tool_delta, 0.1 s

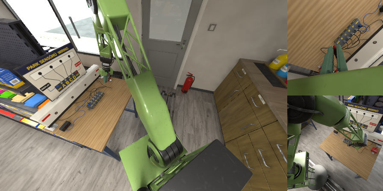R -360 607 687, -26 95 -19, -68 -32 -66, 11. Base. Camera 1652, 0 76 65, 100 0 0

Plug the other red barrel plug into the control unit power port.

R472522505503488487490 B500500500
